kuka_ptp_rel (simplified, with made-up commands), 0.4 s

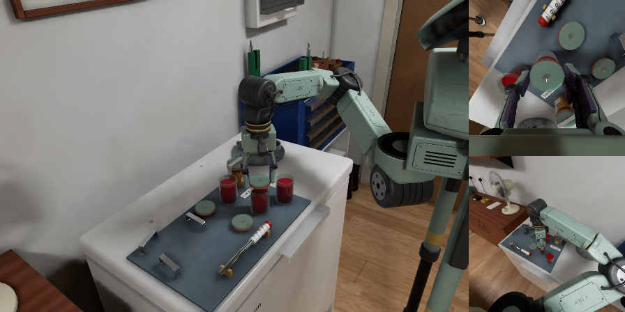R joints 59 109 -64 122 -60 101 -49, 571 52 120, 0 0 -100, 87 50 0, 56. Torso joints 582. Base. Camera 256 806 659, 40 -77 -50, -90 -43 -6

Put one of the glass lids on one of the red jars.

PTP_REL {A1 0.16, A2 -1.15, A3 -1.75, A4 1.61, A5 -1.74, A6 -1.33, A7 0.39}
GRIP(52.1)
